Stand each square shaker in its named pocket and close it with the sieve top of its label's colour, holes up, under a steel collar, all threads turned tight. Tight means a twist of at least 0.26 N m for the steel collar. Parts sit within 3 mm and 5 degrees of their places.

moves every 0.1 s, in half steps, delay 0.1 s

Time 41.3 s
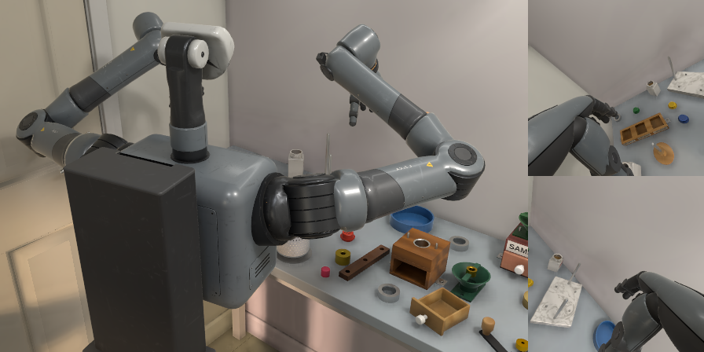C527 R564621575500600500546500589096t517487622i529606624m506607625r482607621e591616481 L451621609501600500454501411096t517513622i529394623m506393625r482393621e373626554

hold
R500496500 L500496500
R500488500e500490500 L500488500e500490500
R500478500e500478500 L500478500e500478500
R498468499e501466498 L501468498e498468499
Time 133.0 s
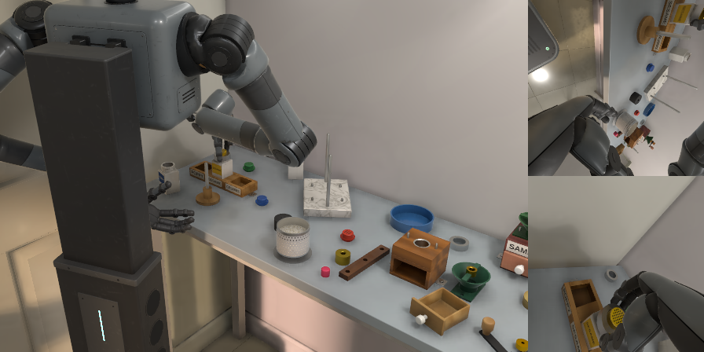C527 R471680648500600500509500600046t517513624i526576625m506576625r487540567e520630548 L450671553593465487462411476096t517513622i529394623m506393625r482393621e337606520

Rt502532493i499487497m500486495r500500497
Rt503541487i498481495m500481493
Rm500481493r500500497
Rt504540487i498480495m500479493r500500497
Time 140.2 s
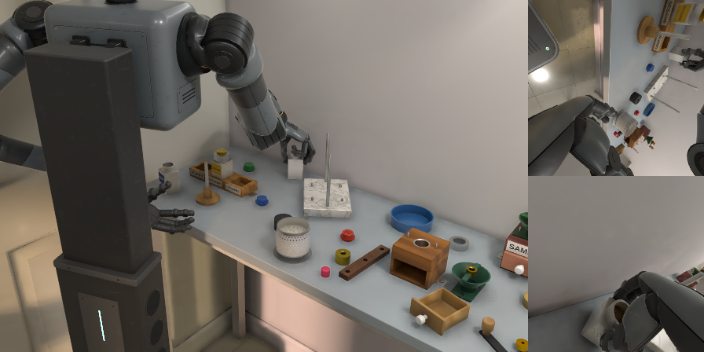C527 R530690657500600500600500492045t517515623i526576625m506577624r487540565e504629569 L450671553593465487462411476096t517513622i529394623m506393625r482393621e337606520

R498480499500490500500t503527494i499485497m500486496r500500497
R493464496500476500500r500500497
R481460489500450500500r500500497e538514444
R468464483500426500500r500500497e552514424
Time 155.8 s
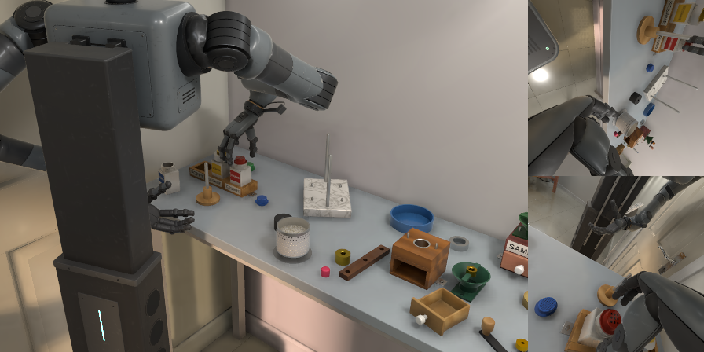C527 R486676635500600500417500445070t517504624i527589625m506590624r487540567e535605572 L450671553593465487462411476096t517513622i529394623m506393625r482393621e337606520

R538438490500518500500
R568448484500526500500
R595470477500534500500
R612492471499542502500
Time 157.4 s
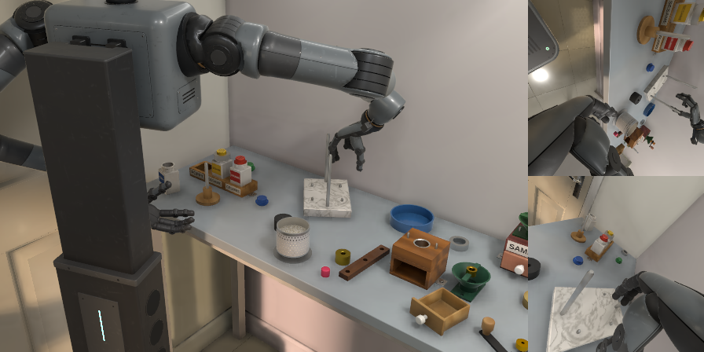C527 R566671607499600500434500575070t517504624i527589625m506590624r487540567e555580520 L450671552593465487462411476096t517513622i529394623m506393625r482393621e337606520

R598516437498566499500e494468466
R598514433500566500500e495470474
R593514430501564498500
R592514427499562497500
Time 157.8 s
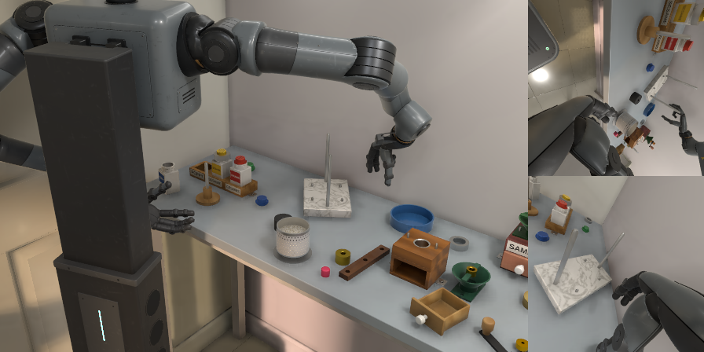C527 R588674593499600500479500598070t517504624i527589625m506590624r487540567e554573513 L450671552593465487462411476096t517513622i529394623m506393625r482393621e337605520

R589514425498560499500
R587514424500556500500
R588514422500554500500
R587518419498550499500
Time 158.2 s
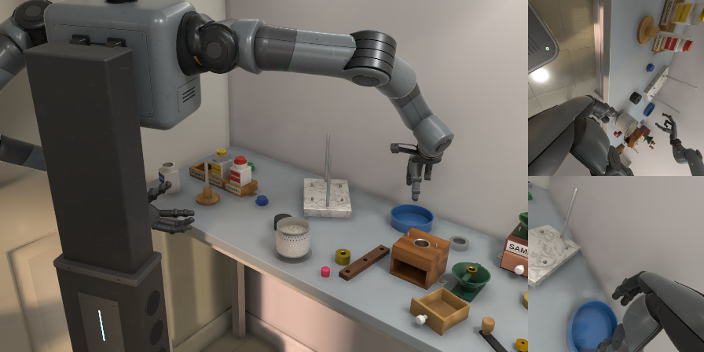C527 R608677577500600500524500597070t517504624i527589625m506590624r487540567e553571509 L450671552593465487462411476096t517513622i529394623m506393625r482393621e337605520

R585524420499544497500e501526505
R574538426499538497500
R561554441500532500500
R541560459500524500500
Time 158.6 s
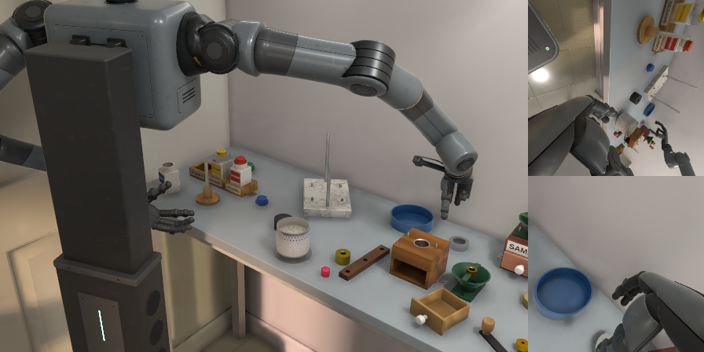C527 R626682560500600500555500583070t517504624i527589625m506590624r487540567e553577510 L450671552593465487462411476096t517513622i529394623m506393625r482393621e337606520

R518552481498516499500
R506534494498508499500
hold
R498502499499500497500
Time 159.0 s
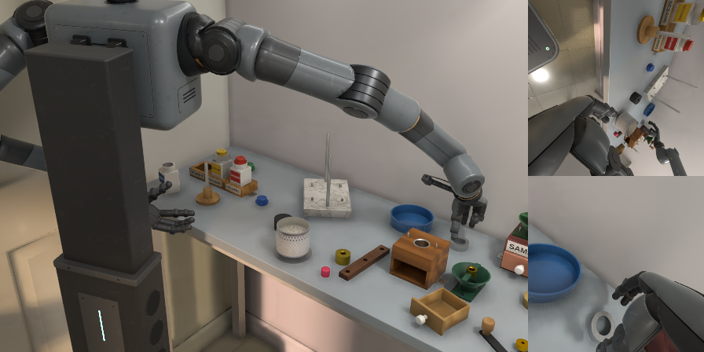C527 R631693554499600500566501575070t517504624i527589625m506590624r487540567e552589514 L450671552593465487462411476096t517513622i529394623m506393625r482393621e337605520

hold
hold
hold
R500512500t500503500i500497500m500495500
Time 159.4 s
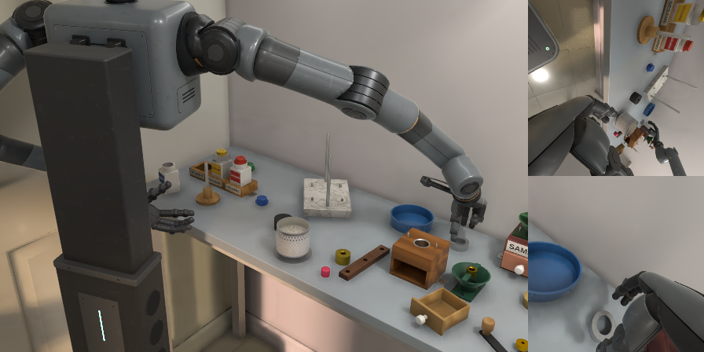C527 R631693554500600500566500575070t517504624i527589625m506590624r487540567e552589514 L450671552593465487462411476096t517513622i529394623m506393625r482393621e337606520

R500524500
R498532499i500497500m500495500
R500530500t500503500i500496500m500495500
R500526500m500495500
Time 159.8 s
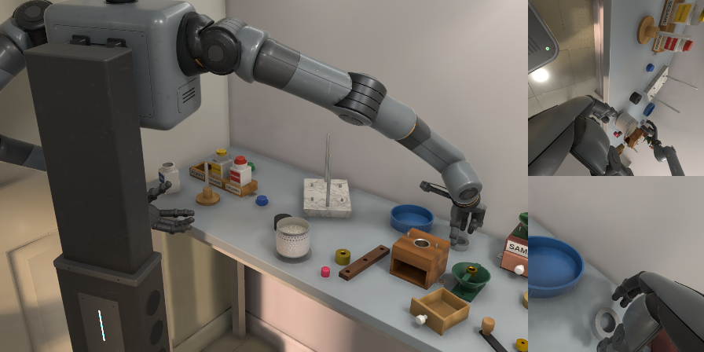C527 R631697554500600500566500575063t517506624i527587625m506585624r487540567e551594516 L450671553593465487462411476096t517513622i529394623m506393625r482393621e337606520

R500516500t500503500i500497500m500495500
R500508500t500503500i500496500m500495500
Rt500503500i500496500m500495500
R500500500t500503500i500496500m500495500
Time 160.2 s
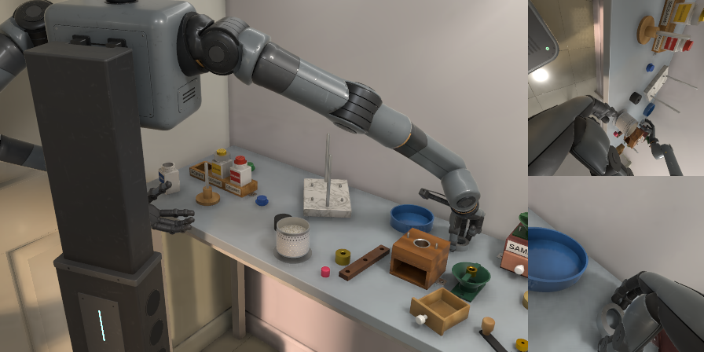C527 R631702554500600500566500575055t517509624i527583625m506579625r487540567e549598518 L450671553593465487462411476096t517513622i529394623m506393625r482393621e337605520

Rt500503500i500495500m500495500
Rt500504500i500495500m500495500
Rt500504500i499494500m500495500
Rt500499500i499494500m500501500
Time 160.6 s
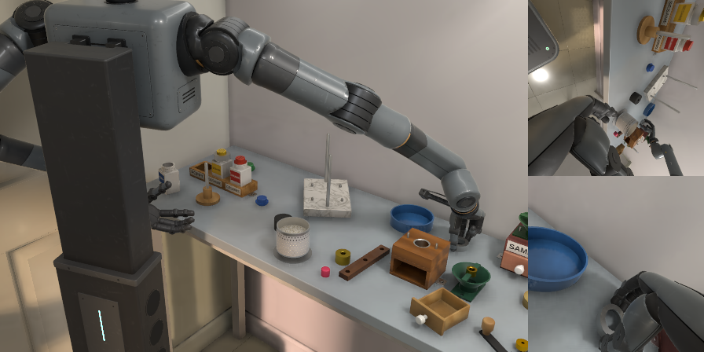C527 R631702554500600500566500575047t517512624i526577625m506574625r487540567e549599519 L450671552593465487462411476096t517513622i529394623m506393625r482393621e337606520

Ri499494500m500501500
R500496500t500504499i500498499m500497499
R499474502500498500500t501512499i500496499m500494499r500501498
R498448503500492500500t501518498i500494498m500492498r500500497
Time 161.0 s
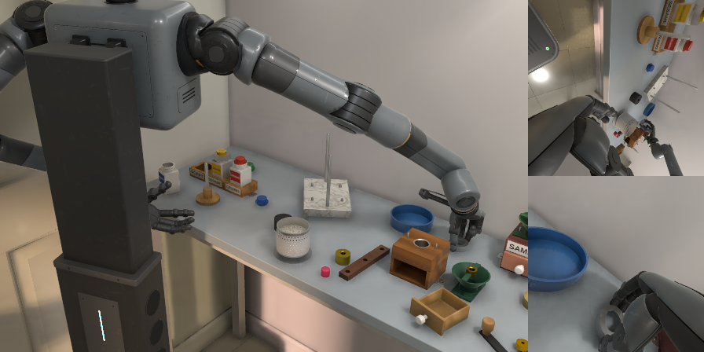C527 R631701554500600500566500575046t517510624i526572625m506573625r487540567e549598518 L450671553593465487462411476096t517513622i529394623m506393625r482393621e337606520

R489418510500484500500t501518498i499492499m500492498e517420459
R477398523500474500500i499491498m500491497r500500497e515404460
R459398541499466502500r500500497e508404470
R443410557501462503500r500500497e505416484
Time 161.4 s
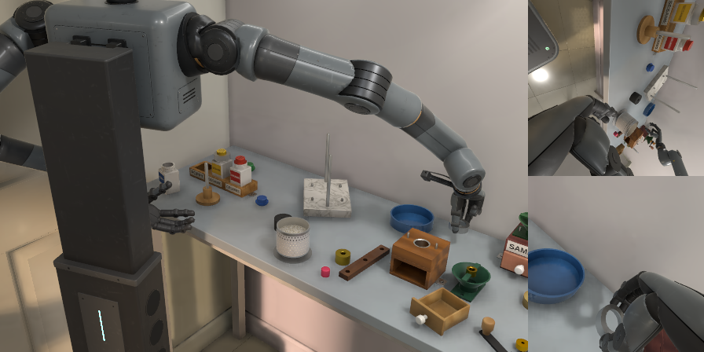C527 R629686556501600500557500582043t517513624i526573625m506572625r487540563e552582510 L450671552593465487462411476096t517513622i529394623m506393625r482393621e337606520

R428434571501458503500t501518498m500491498r500500497e501434494
R418456579501452503500e501456503
R414476582502450501500r500501497
R410484584502448501500
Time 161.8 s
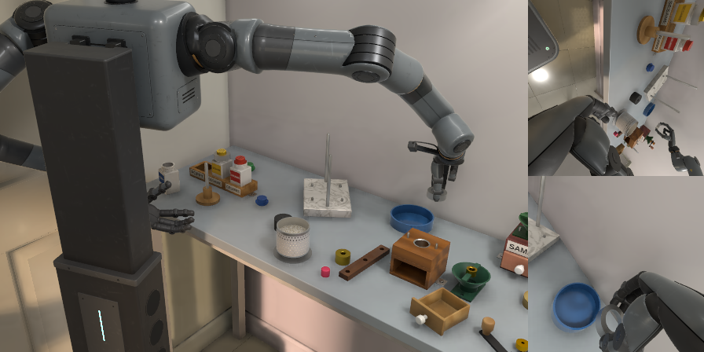C527 R615671570500600499529500596043t516513624i526572625m506571625r487540560e553567508 L450671552593464487462411476096t517513622i529394623m506393625r482393621e337606520

R408492580499446502500
R408492580499444502500t502518498r500501499
R406494577502440501500
R403494573502438501500e507526520
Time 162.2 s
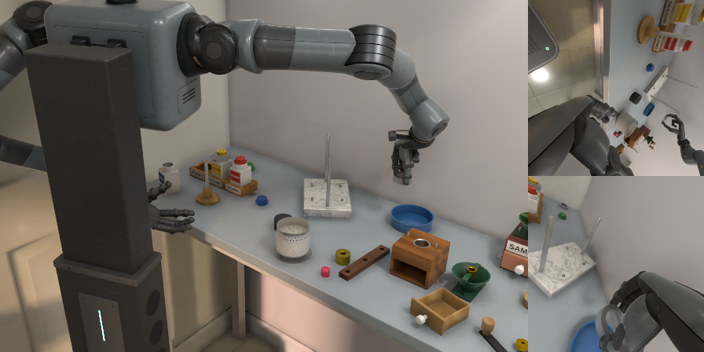C527 R595669587500600499490501599043t516513624i526572625m506571625r487541557e553568510 L450671552593465487462411476096t517513622i529394623m506393625r482393621e337606520

R401494569502440501500
R397494567501438503500
R395494563499438502500
R394494560500438500500
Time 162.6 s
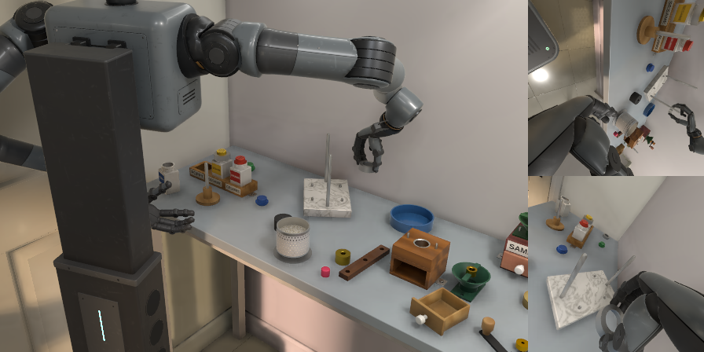C527 R574667603500600500446500584043t517513624i526572625m506571625r487542557e555575516 L450671552593465487462411476096t517513622i529394623m506393625r482393621e336606520

R393494555500438500500e503536550
R390494551500440500500
R390494548502442501500
R387494545501442503500
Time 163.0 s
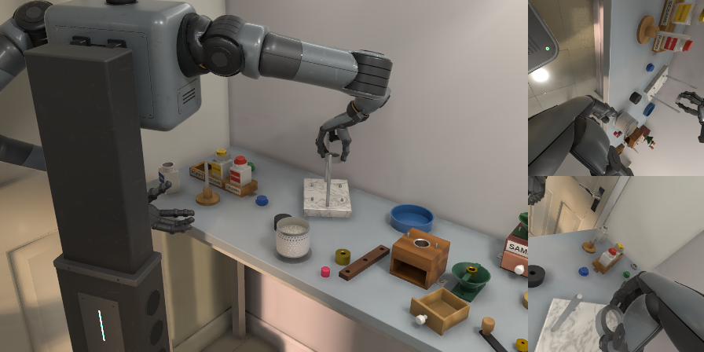C527 R551666615501600500414501551043t517513624i526572625m506571625r487542557e555584526 L450671552593465487462411476096t517513622i529394623m506393625r482393621e337606520

R387492542499446502500
R384494538500448500500
R384494535500452500500e482528573
R383494533500454500500e477524577
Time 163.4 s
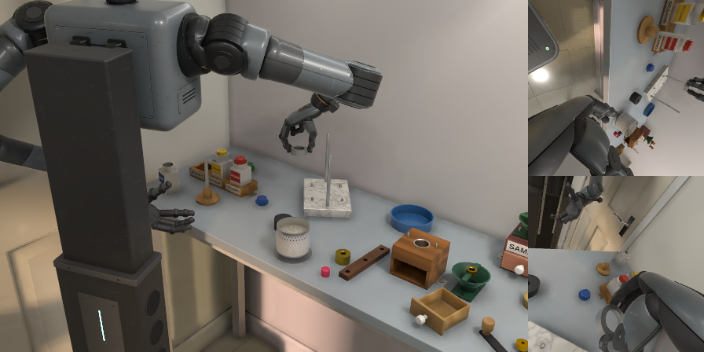C527 R526665624500600500401500512043t517513624i526572625m506571625r487542557e553593540 L450671553593465487462411476096t517513622i529394623m506393625r482393621e337606520

R383494533500458500500
R382498530501462503500
R391504526501470503500
R406514521500476500500
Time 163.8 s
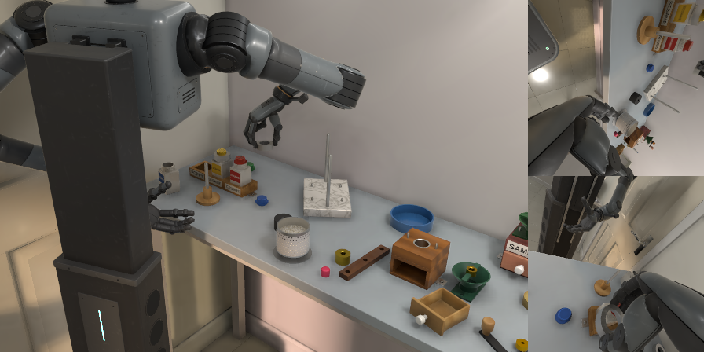C527 R501664631500600500402500480043t517513624i526572625m506571625r487542557e547599556 L450671553593465487462411476096t517513622i529394623m506393625r482393621e337606520

R438524514500484500500
R470528508502492501500
R492520502502496501500
R498508499
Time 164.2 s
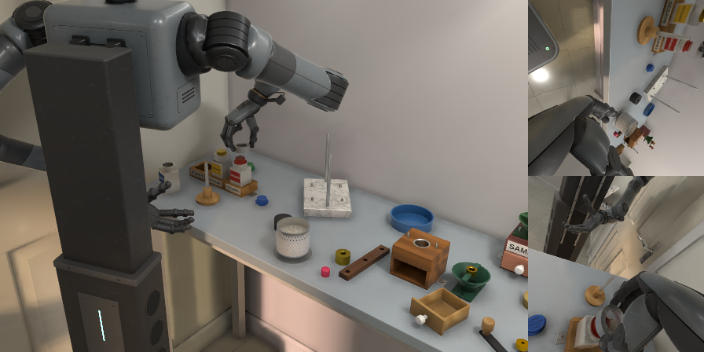C527 R486668635500600500406500467043t517513624i526572625m506571625r487542557e540604566 L450671553593464487462411476096t517513622i529394623m506393625r482393621e337606520

hold
hold
R497510498
R494520499
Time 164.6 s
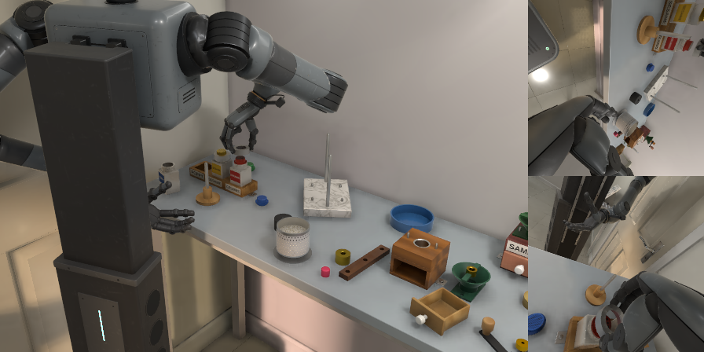C527 R486670635500600500406500466043t517513624i526572625m506571625r487542557e539604566 L450671552593465487462411476096t517513622i529394623m506393625r482393621e337606520

R494526499
R498524499
R498520499
R500516500
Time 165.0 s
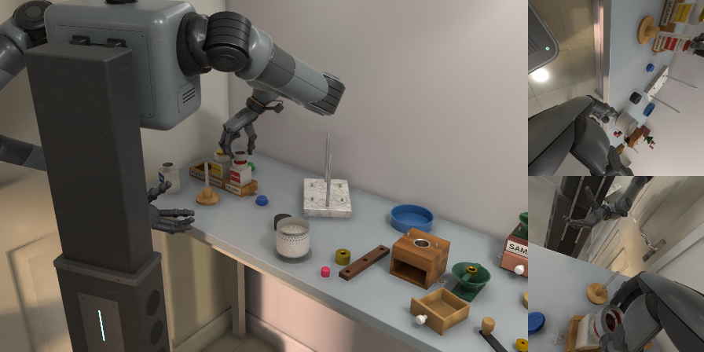C527 R485674635500600500406500466043t517513624i526572625m506571625r487542557e538606566 L450671553593465487462411476096t517513622i529394623m506393625r482393621e337606520

R500514500
R500514500
R500512500
R501512498
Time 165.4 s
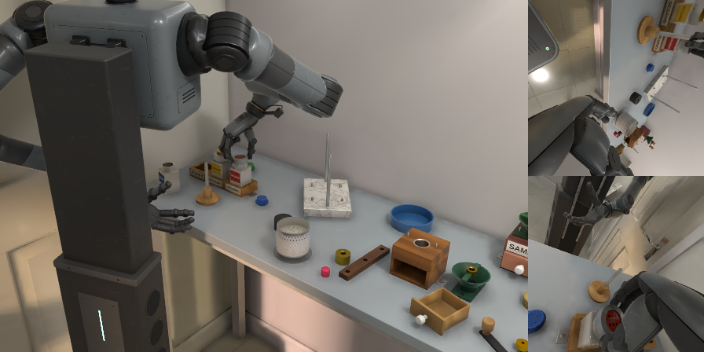C527 R485677635500600500406500466042t517513624i526572625m506571625r487542557e537608566 L450671553593465487462411476096t517513622i529394623m506393625r482393621e337606520

hold
R502508501
hold
hold
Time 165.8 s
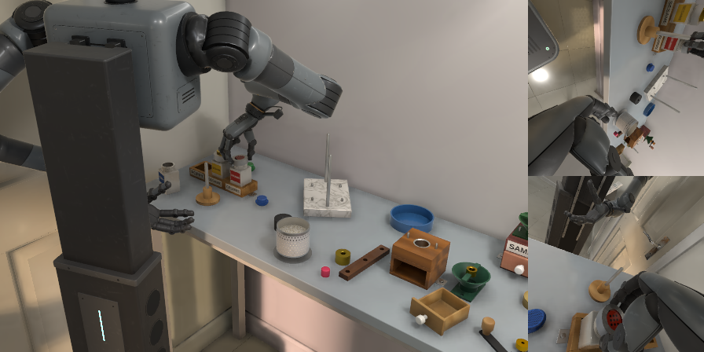C527 R485678635500600501406500466043t517513624i526572625m506571625r487542557e536608566 L450671552593465487462411476096t517513622i529394623m506393625r482393621e337606520

R501486498
R503468499e513482501
R502460501
R500464500
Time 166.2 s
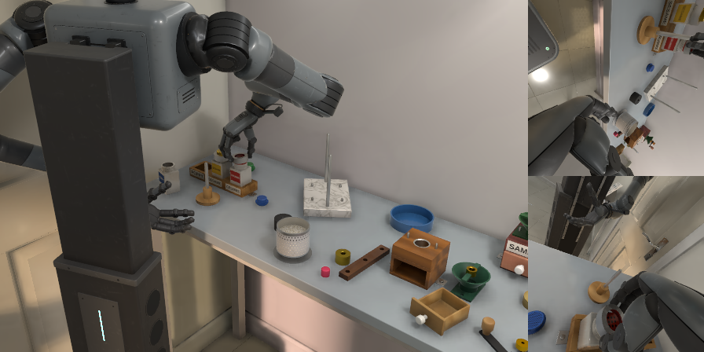C527 R485675634500600500406500466043t517513624i526572625m506571625r487542557e538606566 L450671553593465487462411476096t517513622i529394623m506393625r482393621e337606520

R498478499
R500492500
hold
hold
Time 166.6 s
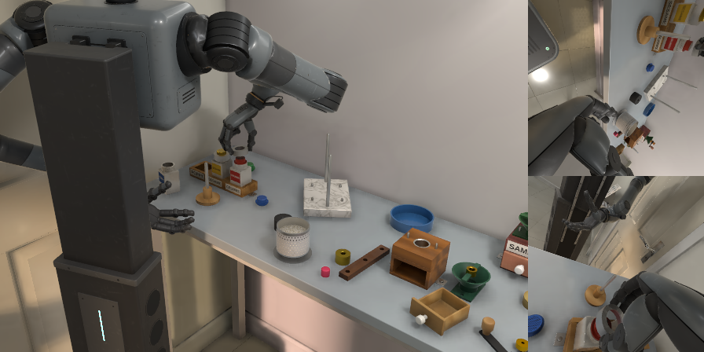C527 R485670634500600500406500466043t517513624i526572625m506571625r487542557e539604566 L450671552593465487462411476096t517513622i529394623m506393625r482393621e337606520

R502508501
R502516501
R500522500
R500522500
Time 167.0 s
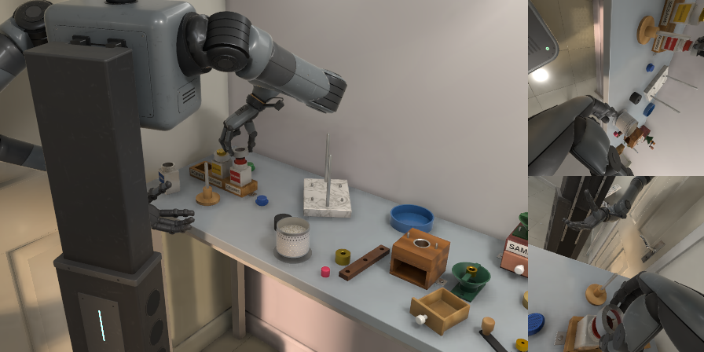C527 R485672635500600500406500466043t517513624i526572625m506571625r487542557e539605566 L450671553593465487462411476096t517513622i529394623m506393625r482393621e337606520

R500520500
R502516501
R500514500
R500514500i500492499m500491497r500501499
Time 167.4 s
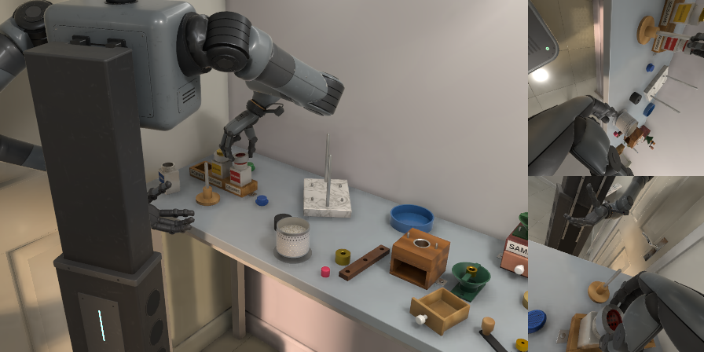C527 R485676635500600500406500466043t517513624i526572625m506571625r487542557e537606566 L450671553593465487462411476096t517513622i529394623m506393625r482393621e337606520

R500514500
R501516498
hold
hold
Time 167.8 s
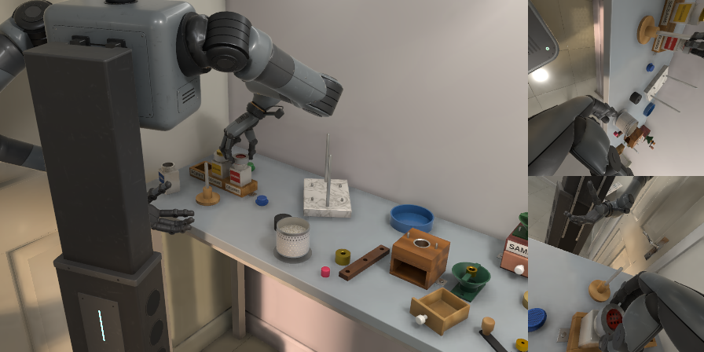C527 R485678635500600501406500466042t517512624i526572625m506570624r486543556e537607566 L450671552593465487462411476096t517513622i529394623m506393625r482393621e337606520

hold
R501488498
R500470500
R499462502
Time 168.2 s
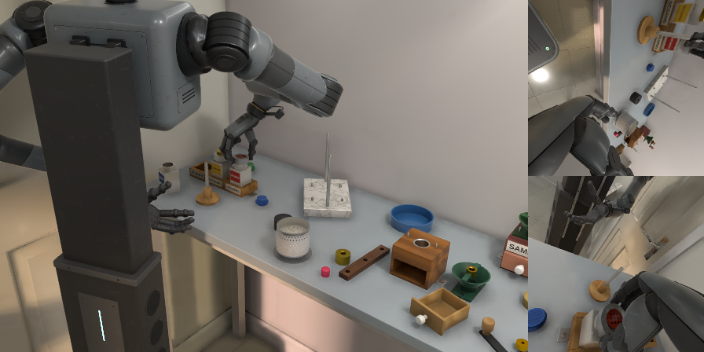C527 R485677634500600500406500466043t517512624i526572625m506571624r486543556e537607566 L450671552593465487462411476096t517513622i529394623m506393625r482393621e337606520

R500464500
R501478498
hold
hold
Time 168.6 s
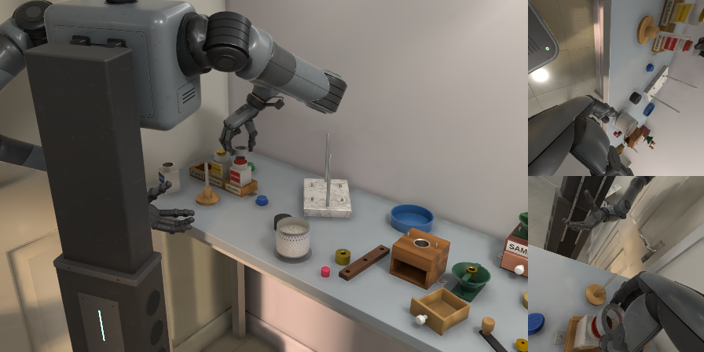C527 R485671635500600500406500466043t517512624i526572625m506571624r486543556e539605566 L450671553593465487462411476096t517513622i529394623m506393625r482393621e337606520

hold
R500508500
R500514500
R498520499
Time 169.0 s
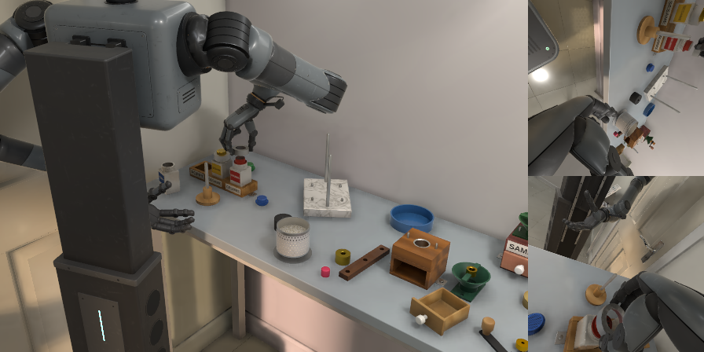C527 R486671635500600500406500466043t517512624i526572625m506571624r486543556e539605566 L450671553593465487462411476096t517513622i529394623m506393625r482393621e337606520

R498522499
R500522500
R500518500
R500514500
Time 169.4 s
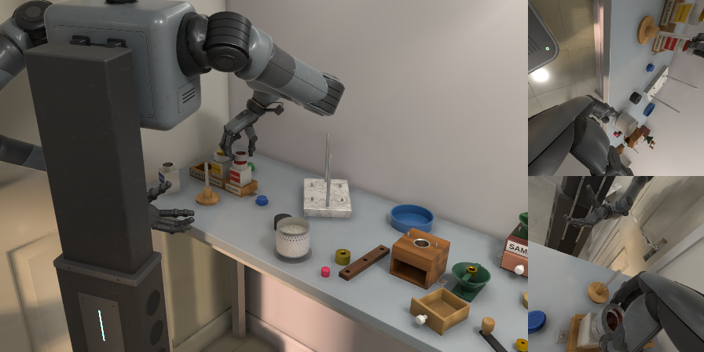C527 R485676635500600500406500466043t517512624i526572625m506571624r486543556e537607566 L450671552593465487462411476096t517513622i529394623m506393625r482393621e337606520

R500512500
R500512500
R500510500
R500506500
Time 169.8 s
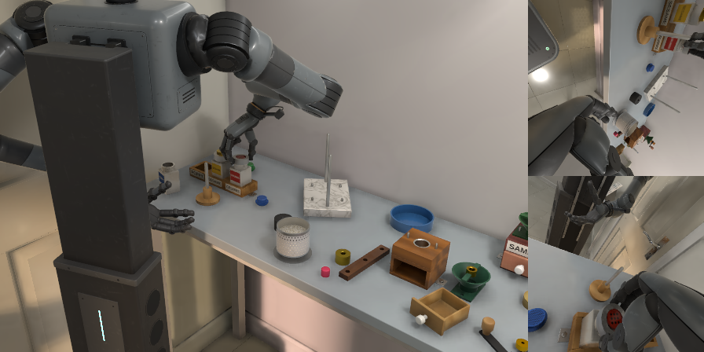C527 R485679635500600500406500466043t517512624i526572625m506571624r486543556e537608566 L450671553593465487462411476096t517513622i529394623m506393625r482393621e337606520

hold
hold
hold
hold
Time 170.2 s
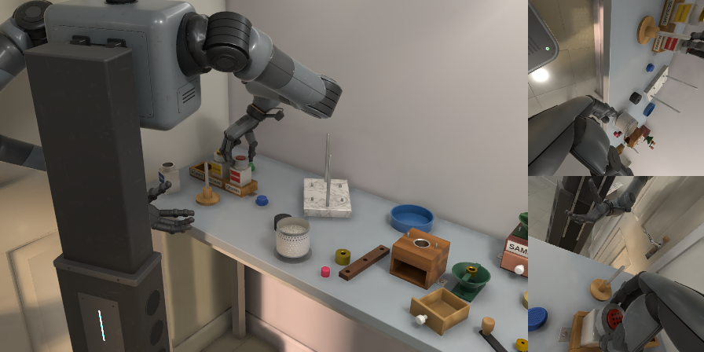C527 R485680635500600500406500466043t517513624i526572625m506571624r486543556e536608566 L450671553593465487462411476096t517513622i529394623m506393625r482393621e337606520

R500502500500524500500t501521497i500491498m500491497
R500504500498552499500t501522496m500490496
R500504500498576499500i500490498e529504440
R500504500500590500500
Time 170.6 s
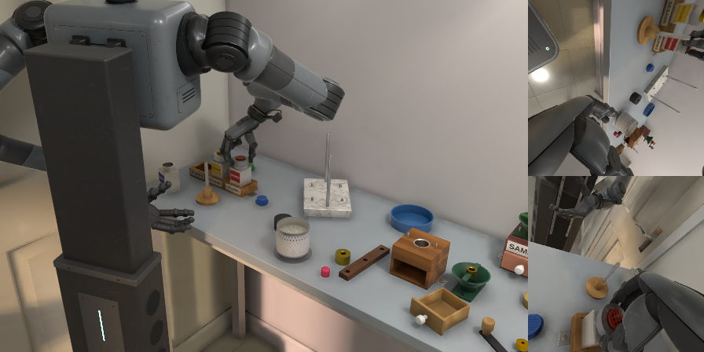C527 R485680635500600500401500484042t516513624i526572625m506571624r486543556e538609562 L450671553593465487462411476096t517513622i529394623m506393625r482393621e337606520

R502504501500598500500m500489497
R502504501500600500500
R502504501502600501500e486540415
R500504500502598501500
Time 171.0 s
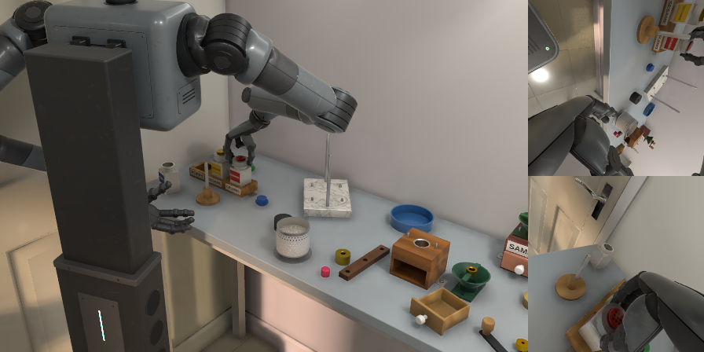C527 R486680635501600499414501551042t516513623i526572625m506571624r486543556e543611546 L450671552593465487462411476096t517513622i529394623m506393625r482393621e337606520

R501502498501598498500
R501502498501600498500
R500502500501602498500
R500502500501602498500
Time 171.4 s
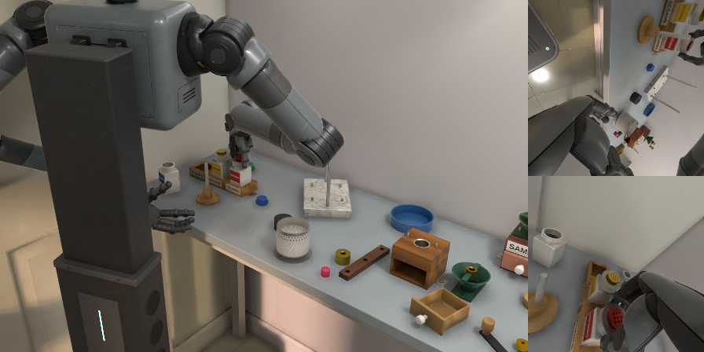C527 R486680635500600500470500595042t516513623i526572625m506572624r486543556e530626531 L450671553593465487462411476096t517513622i529394623m506393625r482393621e337606520

R503502499501600498500
R503502499498600499500
R501504498498600499500t504521497
R499504497499598497500e426518547
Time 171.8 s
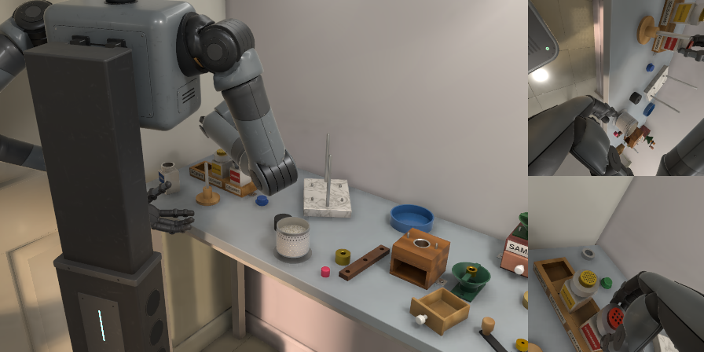C527 R486680635499600500542500591042t516513623i526572625m506572624r486543556e505639527 L450671552593465487462411476096t517513622i529394623m506393625r482393621e337606520

R499502497499578497500e479504555
R498502499498554499500e504498549
R500502500498528499500
R498502499498510499500
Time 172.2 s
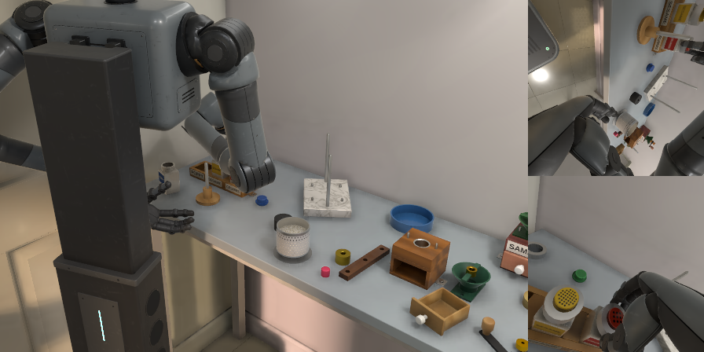C527 R486680635500600501585500553042t517513623i526572625m506571624r486543556e497641536 L450671552593465487462411476096t517513622i529394623m506393625r482393621e337606520

hold
hold
R497498501500498500500t502516498i500492498m500492497
R497496501500496500500t501506500i500497500m500497500
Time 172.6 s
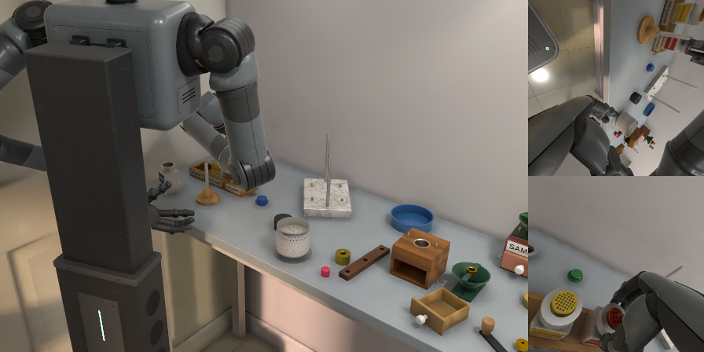C527 R486680635500600500587500550042t517513624i526572625m506571624r486543556e496641537 L450671552593465487462411476096t517513622i529394623m506393625r482393621e337606520

R498492499500494500500t500499500i500501500m500501500
R497490498500488500500t500499500i500501500
R497488498500468500500t500499500i500502500m500502500
R498490499500446500500t500498500i500502500m500502500e559488475
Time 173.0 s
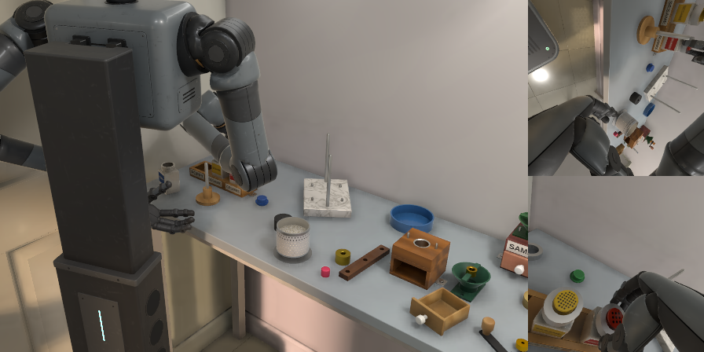C527 R486679635500600500584500554046t517511624i526574625m506573625r486543556e497641536 L450671553593465487462411476096t517513622i529394623m506393625r482393621e337606520

R501494498499420502500t500495500i501507500m500507500r500499502e588474469
R502498501499402502500t500497500i501509500m500510500r500499505
R502498501502394501500t499500500i501506500r500499505
R502498501502394501500t500503500i500502500m500503500r500499505e614432496
